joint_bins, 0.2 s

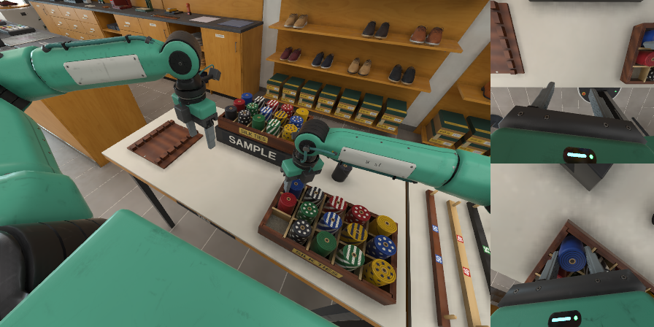R joints 87 14 -95 100 -94 85 -136, 512 38 67, 0 0 -100, 67 -74 0, 49. L joints 123 69 -107 127 107 -94 42, 430 319 234, 0 0 -100, -26 -97 0, 70. Torso joints 612. Base. Camera 126 36 562, 61 29 -74, 43 -90 0

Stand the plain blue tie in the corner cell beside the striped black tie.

128 128 128 128 128 128 128 151 128 128 128 128 128 128 128 161 128 128 128 128
